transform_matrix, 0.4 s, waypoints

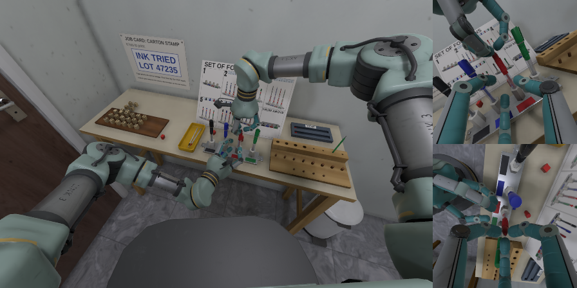R 568 -121 142, 0 0 -100, 79 -61 0, 13, tips 0 -15 133, 13 7 133, -13 8 132. L 535 -91 84, 82 -57 0, -57 -82 1, 36, tips 0 26 146, 23 -13 146, -23 -13 146. Base. Camera 105 -4 594, 66 -3 -75, -5 -100 0
right matrix: 0.612 0.791 0.003 0.568 0.791 -0.612 -0.001 -0.121 0.001 0.003 -1.000 0.142; gripper: 0.013; thumb: 0.000 -0.015 0.133; index: 0.013 0.007 0.133; middle: -0.013 0.008 0.132
left matrix: -0.001 -0.571 0.821 0.535 0.007 -0.821 -0.571 -0.091 1.000 0.005 0.004 0.084; gripper: 0.036; thumb: 0.000 0.026 0.146; index: 0.023 -0.013 0.146; middle: -0.023 -0.013 0.146
base: 0.000 0.000 0.000

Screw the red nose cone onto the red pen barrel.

right matrix: 0.405 0.914 0.002 0.568 0.914 -0.405 0.000 -0.122 0.001 0.002 -1.000 0.131; index: 0.013 0.007 0.132; middle: -0.014 0.007 0.132
left gripper: 0.035; index: 0.022 -0.013 0.146; middle: -0.022 -0.012 0.146
